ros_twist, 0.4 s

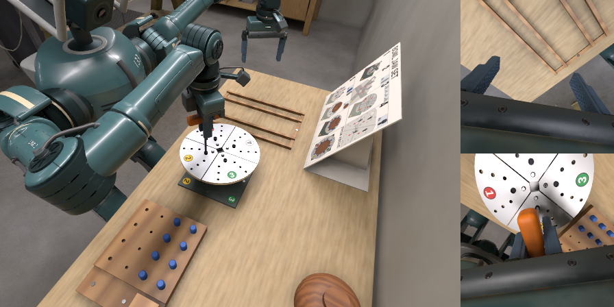R 371 -29 191, 0 0 -100, 77 -64 0, 17. L 381 349 203, 0 1 -100, -84 -54 -1, 106. Base. Camera 592 -429 617, -24 62 -75, 91 40 5

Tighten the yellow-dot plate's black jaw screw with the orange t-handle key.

right_twist: {linear: {x: 0.000, y: 0.001, z: -0.001}, angular: {x: 0.00, y: -0.01, z: -0.49}}
right_gripper: {position: 0.000}
left_twist: {linear: {x: 0.000, y: 0.000, z: 0.000}, angular: {x: 0.00, y: 0.00, z: 0.00}}
left_gripper: {position: 0.106}
cmd_vel: {linear: {x: 0.000, y: 0.000}, angular: {z: 0.000}}
